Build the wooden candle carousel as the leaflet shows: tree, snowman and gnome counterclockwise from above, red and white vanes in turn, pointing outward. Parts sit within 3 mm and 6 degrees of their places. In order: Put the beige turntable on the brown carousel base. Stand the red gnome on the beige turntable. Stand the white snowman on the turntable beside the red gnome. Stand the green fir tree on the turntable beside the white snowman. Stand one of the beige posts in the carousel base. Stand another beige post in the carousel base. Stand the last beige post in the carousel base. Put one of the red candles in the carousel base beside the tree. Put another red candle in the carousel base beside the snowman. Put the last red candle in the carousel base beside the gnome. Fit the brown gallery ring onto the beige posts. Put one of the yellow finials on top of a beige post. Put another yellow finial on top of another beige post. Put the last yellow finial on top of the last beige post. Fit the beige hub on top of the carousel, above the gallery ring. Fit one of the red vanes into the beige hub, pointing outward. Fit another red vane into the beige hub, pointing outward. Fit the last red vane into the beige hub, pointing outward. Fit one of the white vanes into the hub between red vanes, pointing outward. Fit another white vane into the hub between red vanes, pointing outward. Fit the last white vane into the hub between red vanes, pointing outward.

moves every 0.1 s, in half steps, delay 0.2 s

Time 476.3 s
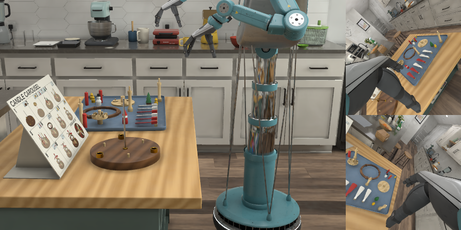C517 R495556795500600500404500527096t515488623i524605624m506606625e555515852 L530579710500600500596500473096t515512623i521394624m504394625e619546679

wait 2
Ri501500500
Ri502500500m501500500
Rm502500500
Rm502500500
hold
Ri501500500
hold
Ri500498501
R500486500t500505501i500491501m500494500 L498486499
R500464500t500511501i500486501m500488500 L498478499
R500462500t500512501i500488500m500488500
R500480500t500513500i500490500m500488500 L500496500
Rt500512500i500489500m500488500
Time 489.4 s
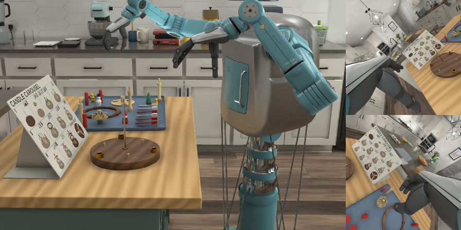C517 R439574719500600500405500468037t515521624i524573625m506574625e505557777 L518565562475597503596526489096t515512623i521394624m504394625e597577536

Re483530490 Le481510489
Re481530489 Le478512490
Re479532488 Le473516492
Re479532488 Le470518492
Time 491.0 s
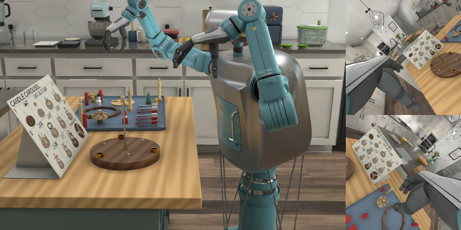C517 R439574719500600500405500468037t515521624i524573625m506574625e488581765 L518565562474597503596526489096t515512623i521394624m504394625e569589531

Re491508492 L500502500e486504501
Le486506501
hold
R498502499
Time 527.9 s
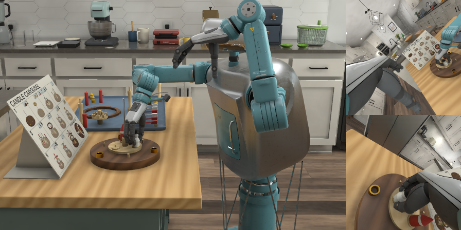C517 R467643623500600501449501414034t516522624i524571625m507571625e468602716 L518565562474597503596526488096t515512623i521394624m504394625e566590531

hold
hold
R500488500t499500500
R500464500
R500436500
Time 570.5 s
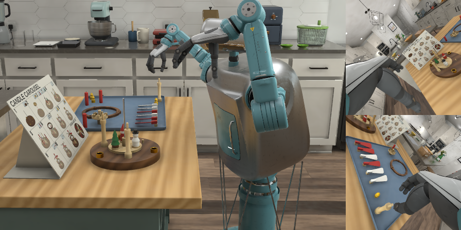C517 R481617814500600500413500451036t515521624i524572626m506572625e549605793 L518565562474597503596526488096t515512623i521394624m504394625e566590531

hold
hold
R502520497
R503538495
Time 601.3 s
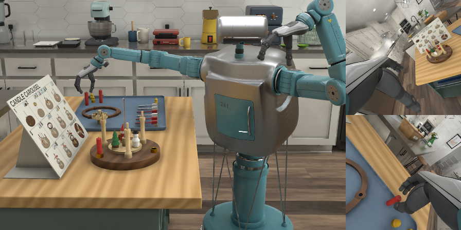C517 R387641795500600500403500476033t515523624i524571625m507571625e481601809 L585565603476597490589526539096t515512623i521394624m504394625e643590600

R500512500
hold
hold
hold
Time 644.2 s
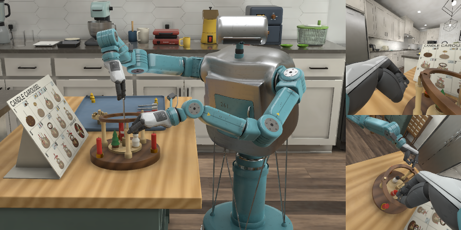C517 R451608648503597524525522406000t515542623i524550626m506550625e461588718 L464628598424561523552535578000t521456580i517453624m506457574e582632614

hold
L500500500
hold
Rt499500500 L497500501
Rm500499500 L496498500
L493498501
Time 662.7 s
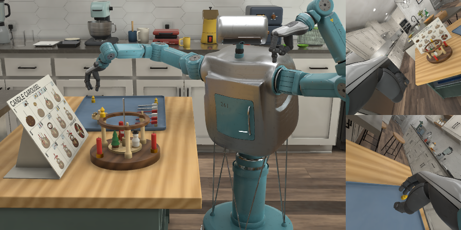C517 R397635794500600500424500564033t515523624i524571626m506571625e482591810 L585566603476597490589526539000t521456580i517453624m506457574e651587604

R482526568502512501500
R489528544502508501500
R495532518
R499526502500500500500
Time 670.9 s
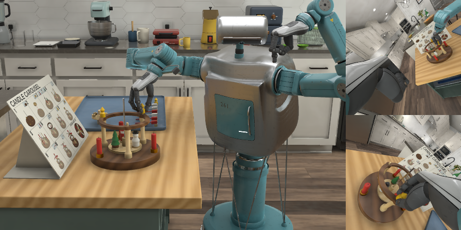C517 R472619640500600494413497452011t515533624i525557626m506561625e461586719 L585565603476597490589526539000t521456580i517453624m506457574e651588604

R500502500
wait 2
Rt500504499i499498499m500498499
Rt500501500i500500501m500499500
Rt500499500i500501500m500501500
Rt500498500i500501500m500502500
Rt500498500i500502499m500503500
Rt500497500i500503500m500503500
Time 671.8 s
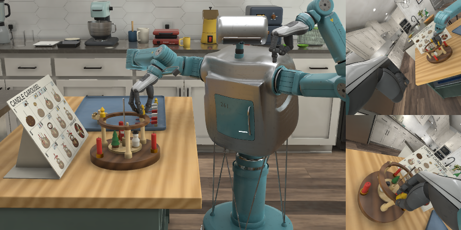C517 R472620640500600494413497452014t515531624i525558627m506562625e461586719 L585565603476597490589526539000t521456580i517453624m506457574e651588604

Rt500492500i500512499m500508500
Ri499512499
Rt501496500
Rm501501500
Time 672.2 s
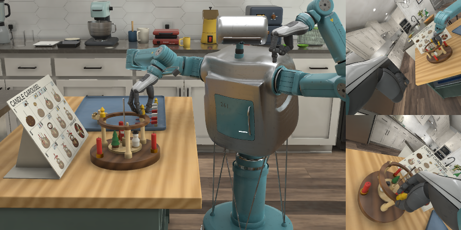C517 R472620640500600494413497452022t514527624i525562626m506566625e461586719 L585565603476597490589526539000t521456580i517453624m506457574e651588604

hold
hold
R500488500
R499468502
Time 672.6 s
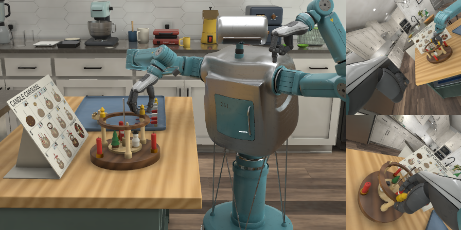C517 R472620640500600494413497452033t515523624i524571625m507571625e461586719 L585565603476597490589526539000t521456580i517453624m506457574e651588604

R499444502e507466504
R499428502
R502426501
R503434499
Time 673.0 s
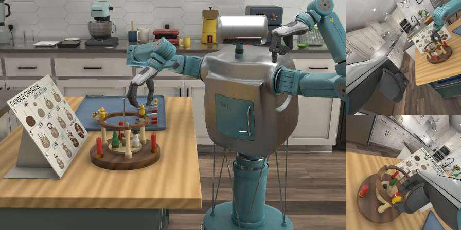C517 R472609641500600494413497452033t515523624i524571625m507571625e462580719 L585565603476597490589526539000t521456580i517453624m506457574e651587604

R500448500
R500460500e508470502
R499474502e507478504
Re503490504
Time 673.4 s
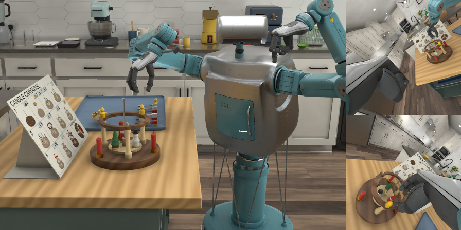C517 R472598641500600494413497452033t515523624i524571625m507571625e465574718 L585565603476597490589526539000t521456580i517453624m506457574e651587604

hold
hold
hold
B501502498
B503507493
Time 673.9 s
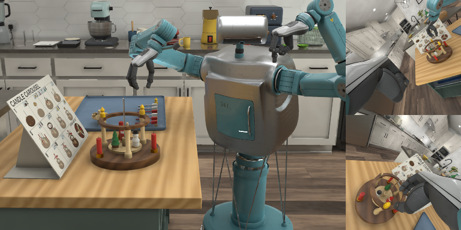C517 R472596641500600494413497452033t515523624i524571625m507571625e465573719 L585565603476597490589526539000t521456580i517453624m506457574e651587604

R499500497 B507514485
B511521477
B514528470
B518534463
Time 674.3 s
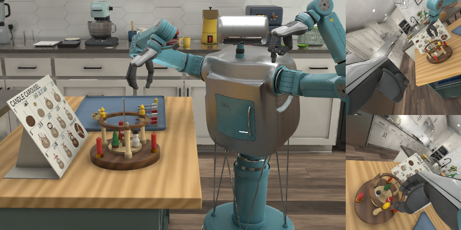C517 R471596640500600494411497455033t515523624i524571625m507571625e467573718 L582565599476597491590526536000t521456580i517453624m506457574e648587596

B521540456
B524545450
B526550446
B529553442
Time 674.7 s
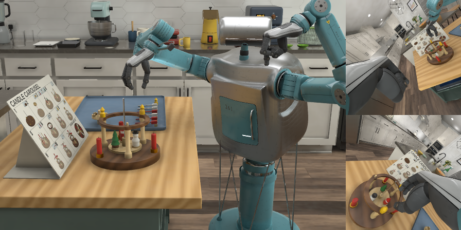C517 R467596639499600494407497464033t515523624i524571625m507571625e471573717 L574565587475597493593526526000t521456580i517453624m506457574e640587579

B531556438
B532558435
B532559434
B533559434
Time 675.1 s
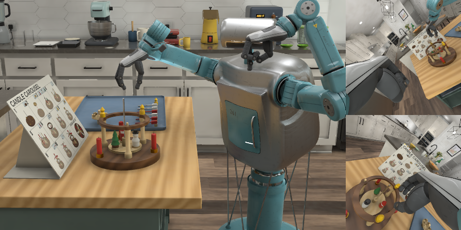C517 R460596638498600495401497484033t515523624i524571625m507571625e481573713 L553565565474597499596526507000t521456580i517453624m506457574e612587539

R500500500 B533559434
B532558435
B531556437
B529554441
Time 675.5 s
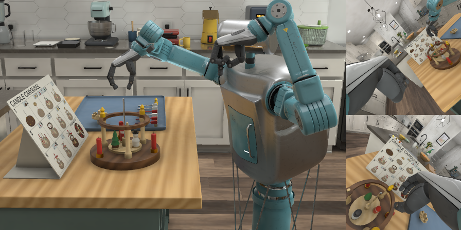C517 R452596639497600495400497505033t515523624i524571625m507571625e488573708 L528566548475597504596526486000t521456580i517453624m506457574e581587511

B527550445
B525546450
B522541455
B518535461
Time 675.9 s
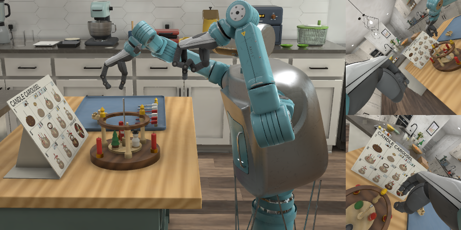C517 R446596640496600496403497523033t515523624i524571625m507571625e493573702 L504566537476597509592526469000t521456580i517453624m506457574e550587492

B514529468
B511522475
B508515483
B504508491
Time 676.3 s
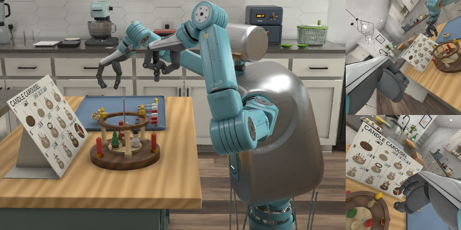C517 R442596642496600496406497534033t515523624i524571625m507571625e496573699 L488566533477597511588526459000t521456580i517453624m506457574e531587483

hold
hold
hold
hold
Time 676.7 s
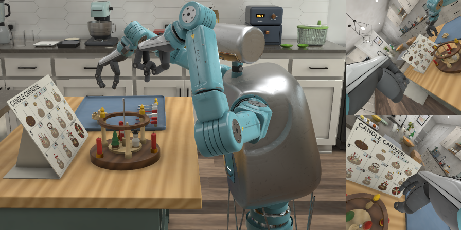C517 R441596643496600497407497536033t515523624i524571625m507571625e497573698 L484566532477597512587526457000t521456580i517453624m506457574e528587482

hold
hold
R506494522
R512490548500502500500e522492538
R519498577500504500500e540490564
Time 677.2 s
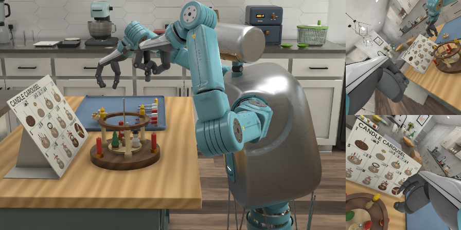C517 R441596643496600496407497536033t515523624i524571625m507571625e497573698 L485565533477597512587526457000t521456580i517453624m506457574e528587482

R524512596500506500500e547506579
R530524615501508498500e552524587
R531532625501508498500e564534591
R530534627501510498500
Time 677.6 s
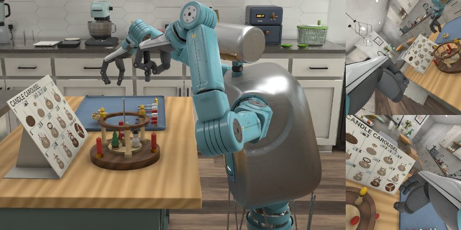C517 R445596658495600497408497538033t515523624i524571625m507571625e504572711 L485565533477597512587526457000t521456580i517453624m506457574e528587482

R531536625501510498500
R533536626501510498500
R533538626502512497500
R533538626502514497500
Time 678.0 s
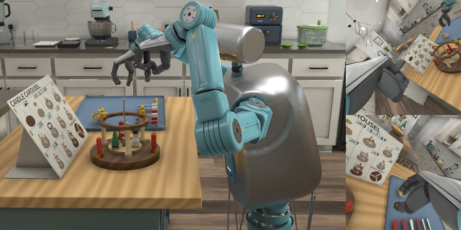C517 R452604688496600497411497545033t515523624i524571625m507571625e522583733 L485565533477597512587526457000t521456580i517453624m506457574e528588482

R531538625501512498500
R530536627501512498500
R532536628501514498500
R533536626501514498500
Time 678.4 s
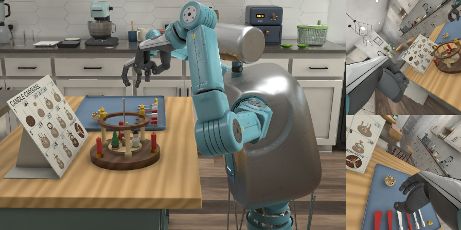C517 R457611712497600498415498552033t515523624i524571625m507571625e535590741 L485565533477597512587526457000t521456580i517453624m506457574e528588482

R533536626501512498500
R531538625503512499500
R531538625503512499500
R531538625501512498500
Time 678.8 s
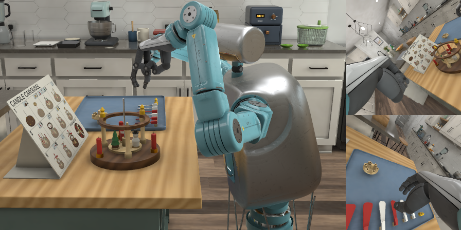C517 R465620743498600499421499561033t515523624i524571625m507571625e553597746 L485565533477597512587526457000t521456580i517453624m506457574e528588482

R533536626501510498500
R531538625501510498500
R530538622502510501500
R527536611502508501500
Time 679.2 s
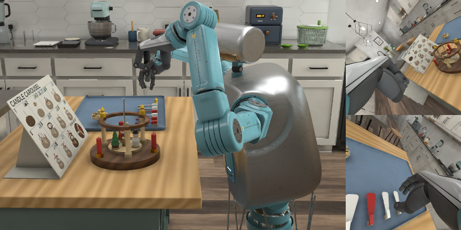C517 R470627766500600499425500566033t515523624i524571625m507571625e559599746 L485565533477597512587526457000t521456580i517453624m506457574e528588482

R523532598502506501500
R517532576503506499500
R513534555
R506534531
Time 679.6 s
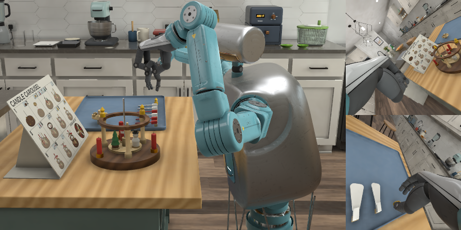C517 R477636793500600499430500571033t515523624i524571625m507571625e559599746 L485565533477597512587526457000t521456580i517453624m506457574e528588482

R501530510
R498520499
hold
hold
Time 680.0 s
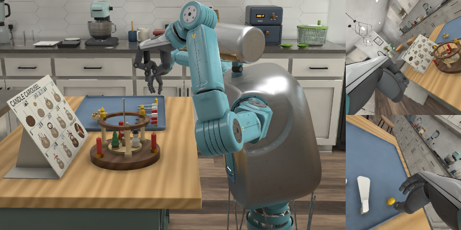C517 R478643798500600500430500572033t515523624i524571625m507571625e558600746 L485565533477597512587526457000t521456580i517453624m506457574e528588482

hold
R500518500
R498536499
R498546499497502501500
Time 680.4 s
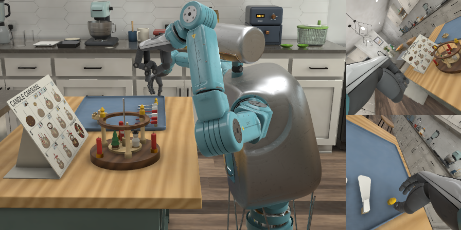C517 R478644798500600501430500572033t515523624i524571625m507571625e558600746 L485565533477597512587526457000t521456580i517453624m506457574e528587482

R498544499
R500536500500500500500
R501526498
R501514498
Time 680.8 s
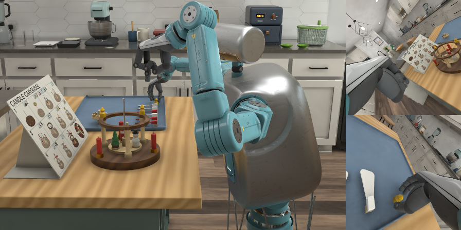C517 R477653798500600500431500572033t515523624i524571625m507571625e558601746 L485565533477597512587526457000t521456580i517453624m506457574e528588482

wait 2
Rt500504500i500498500m500497500
Rt500506500i500496500m500495500
Ri500496500m500495500
Rt500505500i500496500m500495500
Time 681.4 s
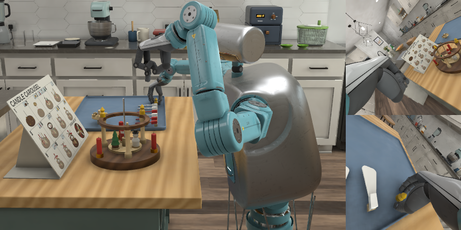C517 R478655798500600500431500572031t515524624i524571625m507570625e558601746 L485565533477597512587526457000t521456580i517453624m506457574e528588482

Rt500504500i500496500m500495500
Rt500504500i500496500m500495500
Rt500504500i500496500m500495500
Rt499500500i500496500m500499500
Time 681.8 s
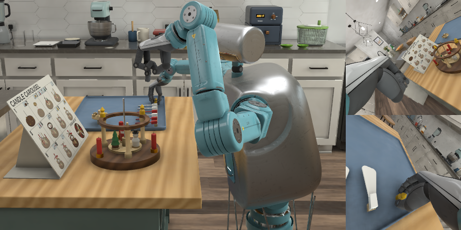C517 R478655798500600500431500572018t515531625i524565625m507562625e558601746 L485565533477597512587526457000t521456580i517453624m506457574e528588482

Ri500496500
Ri500495500
Rt500502499i499500500m500498499
Rt501508498i499499499m499496499
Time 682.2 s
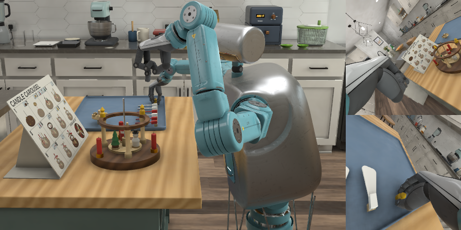C517 R478655798500600500431500572015t515531625i524561625m507561626e558601746 L485565533477597512587526457000t521456580i517453624m506457574e528588482

Rt502513497i499497499m499494498
Rt502513497i499495499
R500496500t501509498m500495498
R499478497i499495498
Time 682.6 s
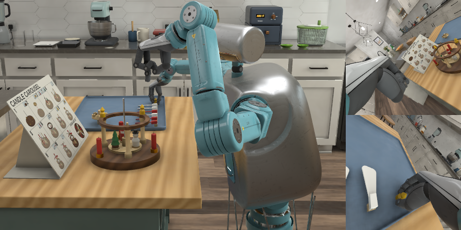C517 R478655798500600500431500572012t515533624i524561626m506560625e558601746 L485565533477597512587526457000t521456580i517453624m506457574e528588482

R497458489500498500500
R488450459500490500500t500509497
R479452426500480500500
R471456401500474500500
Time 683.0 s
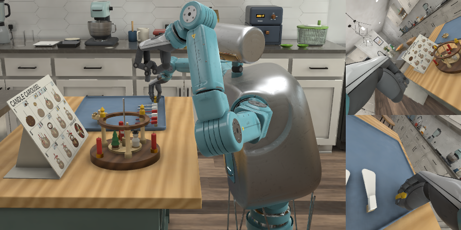C517 R477649796500600500430500571012t515533625i523561625m506560625e560600746 L485565533477597512587526457000t521456580i517453624m506457574e528587482

R469458388500468500500t500510497
R468460381498464499500t500511496i500495498m500494497
R467460378498462499500t501513496i499494498
R465460377498460499500i499494498
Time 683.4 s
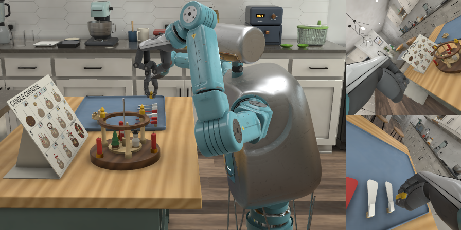C517 R471640775500600501417500555012t515533624i523560625m506560625e563599746 L485565533477597512587526457000t521456580i517453624m506457574e528587482

R464460379498456499500
R466462380498454499500
R466462380498454499500
R466462380498452499500
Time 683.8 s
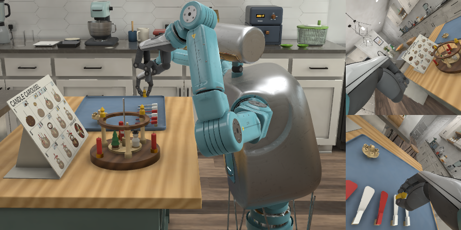C517 R465631749500600501404500528012t515533624i524560625m507560625e558599746 L485565533477597512587526457000t521456580i517453624m506457574e528587482

R466460380497450501500
R468460381497450501500t500510497i499495499e439486491
R468460381500450500500t500509498i499496499m500495498e434482486
R471460380500450500500t500510497i499495498e428480481
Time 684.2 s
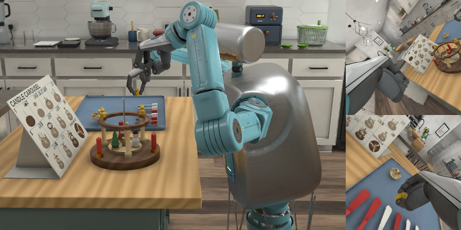C517 R458623723500600500400500492012t515533624i524560625m507560625e546597744 L485565533477597512587526457000t521456580i517453624m506457574e528587482

R472462381498450499500t500509498i500496499e427480475
R478462380498450499500
R483460378499450502500
R489462377500450500500
